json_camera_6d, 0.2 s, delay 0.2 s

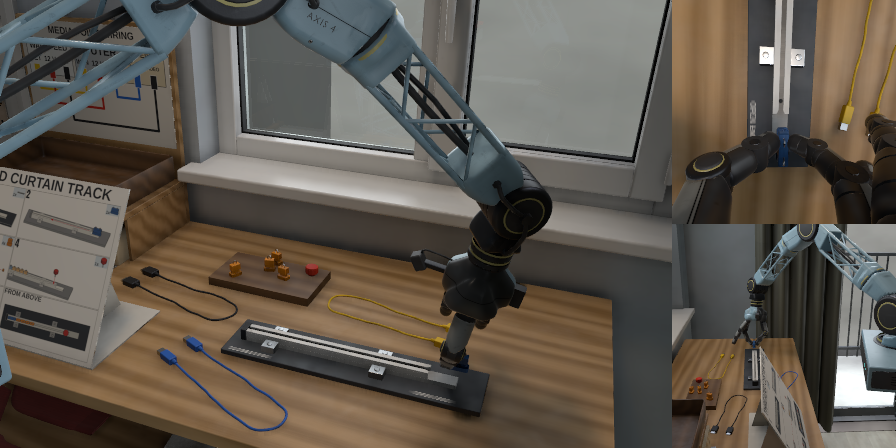R 179 194 993, -18 82 54, 36 -46 81, 7, tips 0 -16 175, 30 99 175, 0 13 177, -30 99 175. Camera 666, 1 -91 -42
{"arm": {"position": [0.179, 0.194, 0.993], "rotation": [-0.915, -0.344, 0.211, 0.360, -0.457, 0.813], "gripper": 0.007, "thumb": [0.000, -0.016, 0.175], "index": [0.030, 0.099, 0.175], "middle": [0.000, 0.013, 0.177], "ring": [-0.030, 0.099, 0.175]}}

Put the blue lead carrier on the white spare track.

{"arm": {"position": [0.169, 0.213, 1.003], "rotation": [-0.915, -0.343, 0.213, 0.361, -0.457, 0.813], "gripper": 0.000, "thumb": [0.000, -0.007, 0.171], "index": [0.030, 0.098, 0.175], "middle": [0.000, -0.002, 0.171], "ring": [-0.030, 0.099, 0.175]}}
